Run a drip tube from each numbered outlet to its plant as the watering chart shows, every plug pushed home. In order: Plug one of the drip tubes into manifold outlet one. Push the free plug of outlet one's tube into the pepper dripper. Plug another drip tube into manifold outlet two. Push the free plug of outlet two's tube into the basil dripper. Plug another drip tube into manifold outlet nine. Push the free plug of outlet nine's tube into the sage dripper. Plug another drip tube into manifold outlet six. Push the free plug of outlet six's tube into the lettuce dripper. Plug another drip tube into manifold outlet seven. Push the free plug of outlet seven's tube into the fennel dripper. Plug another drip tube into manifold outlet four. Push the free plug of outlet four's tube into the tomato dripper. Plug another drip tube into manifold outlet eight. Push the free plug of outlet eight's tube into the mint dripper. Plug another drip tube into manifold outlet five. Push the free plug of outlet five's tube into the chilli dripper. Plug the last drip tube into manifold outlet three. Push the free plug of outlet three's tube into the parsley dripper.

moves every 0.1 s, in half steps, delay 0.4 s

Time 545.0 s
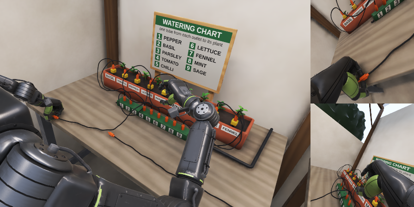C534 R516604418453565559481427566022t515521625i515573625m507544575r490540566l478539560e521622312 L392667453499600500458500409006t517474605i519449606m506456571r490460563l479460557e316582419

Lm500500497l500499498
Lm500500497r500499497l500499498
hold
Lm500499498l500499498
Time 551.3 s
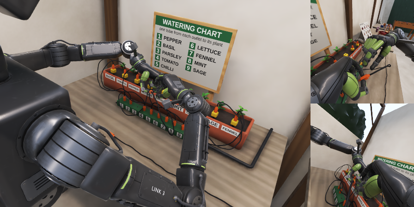C534 R511606432453565560481426565022t515521625i515573625m507544575r490540566l478539560e529627323 L507615438505575434400499491005t517472607i520449608m506455562r490457555l478458551e408586451

R496496495
hold
R497498499
hold
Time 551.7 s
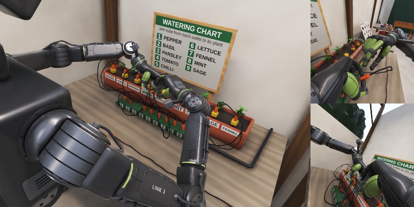C534 R513607433452565559481427565022t515521625i515573625m507544575r490540566l478539560e529627324 L508616440505575434400499491005t517472607i520449608m506455562r490457555l478458551e409586451

hold
hold
hold
hold
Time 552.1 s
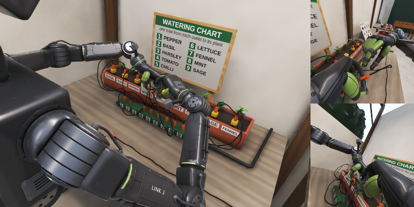C534 R512607433453565559481427565022t515521625i515573625m507544575r490540566l478539560e529627324 L508616440505575434400499491005t517472607i520449608m506455562r490457555l478458551e409586451

hold
hold
hold
hold
hold
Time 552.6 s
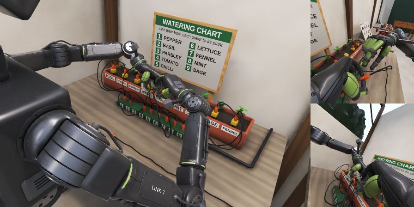C534 R512607433453565559481427565022t515521625i515573625m507544575r490540566l478539560e529627324 L508616439505575434400499491005t517472607i520449608m506455562r490457555l478458551e409586451

R488506502501504504500t500507500i500495500
R479516506500510506500
R475522508502516510500
R476520509502518512500t500501500i500498500
R482516509502516510500t500505499i500495499m500500499r500500499l501500499
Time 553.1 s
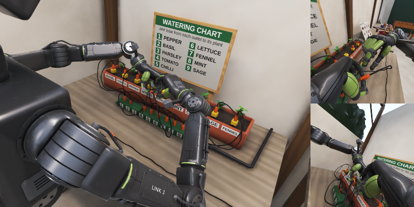C534 R512608433453564560483426565021t515522625i515572625m507544575r490540566l478539560e529628323 L508616440505575434400499491005t517472607i520449608m506455562r490457555l478458551e409586451

R490510506501512508500t500501500i500497500r501500500l501500500
R495504504500506506500t500506499i500496499r500500499l501500499
Rt500499500i500501500r500500501l500500501
R499498498500502500500i499500500m500500501
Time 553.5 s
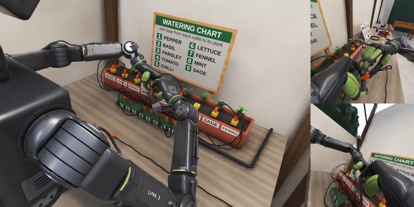C534 R507612436455560566496425566013t515528625i515567625m507544575r490540566l478539560e524632321 L507616439505575434400499491005t517472607i520449608m506455562r490457555l478458551e409586451

hold
hold
Rr500500499l500500499
hold
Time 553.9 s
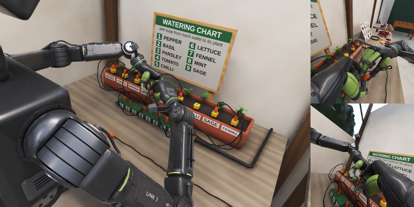C534 R507613436456559568501425566009t515530624i515565625m507544574r490540566l479539560e523633320 L508616440505575434400499491005t517472607i520449608m506455562r490457555l478458551e409586451

hold
Rt500505500i501496500
hold
R496498500i501496500
Rt499504500i500496500
Rt500504500i500496500
Rt500502500i500496500
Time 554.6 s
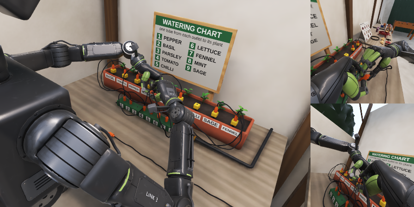C534 R507613436456559568501425566008t515531624i515563625m507543575r490540566l478539559e523633320 L508616440505575434400499491005t517472607i520449608m506455562r490457555l478458551e409586451

Rt501504499i501496499m500500499
Rt501512496i502489496m500500497r500500498l501500498
Rt502519493i503482493r500500497
Rt502519492i503482492m500500497l501501497
Rt502520492i503481492m500500497r500500497
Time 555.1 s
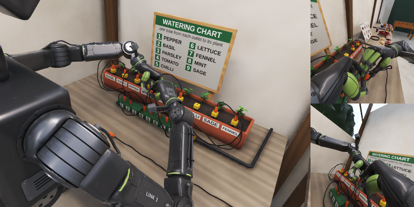C534 R507613436456559568501425566002t515534625i516560626m507544574r490540566l478539559e523633320 L508616440505575434400499491005t517472607i520449608m506455562r490457555l478458551e409586451

Rm500500497r500500497l501500498
Rt502519493m500500497l500500498
Rm500500497r500500497l500500498
hold
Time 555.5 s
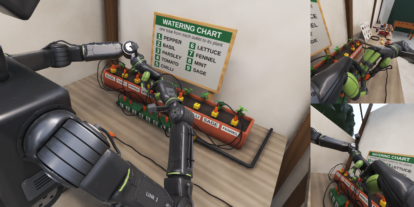C534 R507613436456559568501425566000t515536624i516559625m507544571r490540563l479540556e523633320 L508616439505575434400499491005t517472607i520449608m506455562r490457555l478458551e409586451

Rm500500497r500501497l500501498
hold
Rm500500497l500501498
Rm500500497r500501498l500501498
Lt500499499i501505496
Lt499500500i500501500
Rm500501499r499502499 Lt500502500i500498500
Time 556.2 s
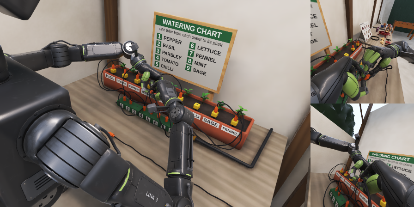C534 R507613436456559568501425566000t515536624i516558625m507544565r490541558l479541552e523633320 L508616439505575434400499491005t517472607i520449608m506455562r490457555l478458551e409586451

Lt499505501i499496500
Lt499510501i499483500m500501503r500501502l500501501
Lt498514505i497476500m500501506r500504504l501503503
Lt499508500i497481500r500501505l501502505
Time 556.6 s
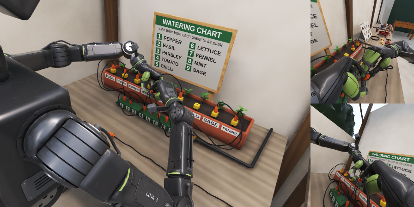C534 R507613436456559568501425566000t515536624i516558625m507544563r490542556l478542551e523633320 L508616440505575434400499491006t517473607i520448608m506455562r490457555l478458551e409586451

Lt500500498m500500506r500501503
Lt501496496m500500506r500500506l500500502
Lm500500505l500499503
Lr500501505
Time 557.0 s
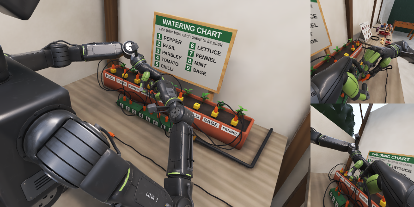C534 R507613436456559568501425566001t515536624i516558625m507545562r490543556l478542551e523633320 L508616440505575434400499491029t515486610i518427608m506456567r490460559l479461554e409586451

L498500501m500500502r500500502l500500503
L498502505r500500501
L496506512
R504496499498502501500 L494504524
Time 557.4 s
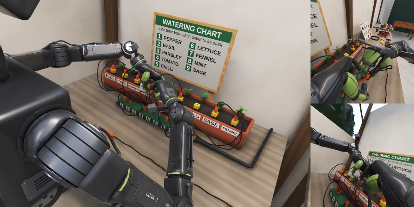C534 R507613436456559568501425566001t515536624i516558625m507545562r490543556l478542551e523633320 L508616440505575434400499491026t516482606i517425608m506456573r490460565l478460557e409586451

R514494499494504502500 L494496534l501500501
R532488498486510503500 L495488536
R551486497479518506500 L496484527
R562482495476522509500 L495486515
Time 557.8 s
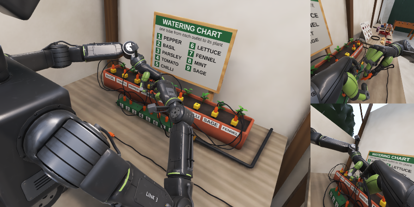C534 R507613436456559568502425566001t515536624i516558625m507545562r490543556l478542551e523633320 L507617443505575434400499491026t516482606i517425608m506456574r490460566l478461559e409586451

R569482495473522508500 L493490503502498499500
R571480496473524508500 L486492492506496500500
R574480497471524509500 L475490486513492499500
R571482500471524509500 L463484478517488500500
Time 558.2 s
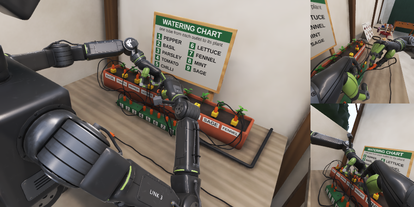C534 R518611436461566564513436575001t515536624i516558625m507545562r490543556l478542551e529628319 L507615449505575434400499491026t516482606i517425608m506456574r490460566l479461560e412585450

R567484506471524509500 L454482471519484499500
R562488517471524509500 L452482469521482498500e426462518
R558492533471524509500 L453482469521484498500e436458512
R554498545471524509500 L459482471517486500500
